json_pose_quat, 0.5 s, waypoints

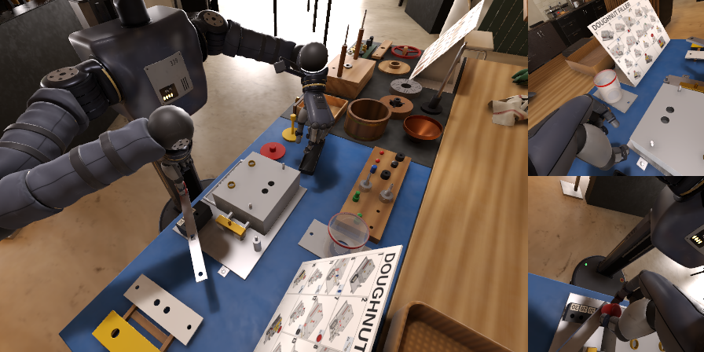R 350 -202 168, 15 -4 -99, -96 24 -15, 8, tips 24 31 124, 17 62 124, 7 45 62, -11 43 56, -22 42 51. L 516 90 169, -16 -27 -95, -86 50 0, 18, tips 15 -24 125, 15 -70 126, 7 -43 74, -10 -40 66, -21 -39 59. Base. Camera 762 -371 625, -43 50 -75, 80 60 -5
{"right": {"position": [0.350, -0.202, 0.168], "rotation": [0.048, -0.613, 0.786, -0.061], "gripper": 0.008, "thumb": [0.024, 0.031, 0.124], "index": [0.017, 0.062, 0.124], "middle": [0.007, 0.045, 0.062], "ring": [-0.011, 0.043, 0.056], "little": [-0.022, 0.042, 0.051]}, "left": {"position": [0.516, 0.090, 0.169], "rotation": [0.136, 0.493, -0.856, 0.078], "gripper": 0.018, "thumb": [0.015, -0.024, 0.125], "index": [0.015, -0.070, 0.126], "middle": [0.007, -0.043, 0.074], "ring": [-0.010, -0.040, 0.066], "little": [-0.021, -0.039, 0.059]}, "base": [0.000, 0.000, 0.000]}

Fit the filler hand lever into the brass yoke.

{"right": {"position": [0.333, -0.182, 0.150], "rotation": [0.065, -0.722, 0.686, -0.063], "gripper": 0.000, "thumb": [0.021, 0.062, 0.111], "index": [0.020, 0.039, 0.115], "middle": [0.007, 0.045, 0.063], "ring": [-0.010, 0.043, 0.056], "little": [-0.021, 0.041, 0.051]}, "left": {"gripper": 0.016, "index": [0.015, -0.070, 0.125], "middle": [0.007, -0.043, 0.073]}}
